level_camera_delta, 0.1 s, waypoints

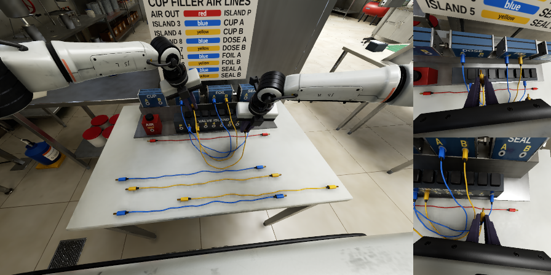R 165 430 408, 1 94 34, 100 0 -2, 12. L -59 366 481, 17 91 37, 94 -26 20, 12. Base. Head -5 50. Camera 1368, 0 77 64, 100 0 0

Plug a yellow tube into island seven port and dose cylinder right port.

R498520514501493500488 L500507514502506499488 B500500500 E499500
